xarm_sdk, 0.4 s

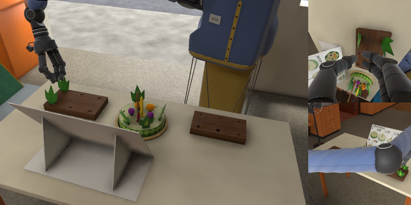R 855 -493 950, 18 39 -90, -92 -26 -30, 13, tips 0 -19 176, 15 17 178, -15 17 178. Base. Camera 1451 359 1542, -69 -41 -60, -52 85 2
arm.set_servo_cartesian([855.1, -492.8, 949.7, -161.7, 18.1, -68.4])
arm.set_gripper_position(73)
arm.move_thumb(0.0, -18.9, 176.2)
arm.move_index(15.2, 16.6, 178.1)
arm.move_middle(-15.2, 17.0, 178.1)
base.move(0.0, 0.0, 0.0)

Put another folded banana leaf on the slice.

arm.set_servo_cartesian([868.9, -510.7, 941.6, -161.6, 17.2, -68.8])
arm.set_gripper_position(74)
arm.move_thumb(0.0, -18.3, 176.2)
arm.move_index(15.2, 16.0, 178.2)
arm.move_middle(-15.2, 17.1, 178.1)
